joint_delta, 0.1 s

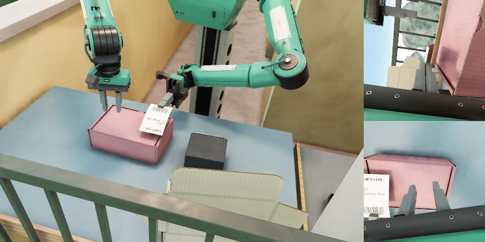R joints 99 3 -120 57 114 -71 23, 726 -6 953, 1 -1 -100, 42 -91 1, 30. L joints 62 30 -108 112 -32 -92 18, 596 93 915, 100 2 -6, -6 1 -100, 0. Torso joints 667. Base. Camera 1261 472 1461, -71 -32 -62, -45 89 6

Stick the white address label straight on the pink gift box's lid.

R499500500500500501500500 L496438516452521504488500 T501 B500500500
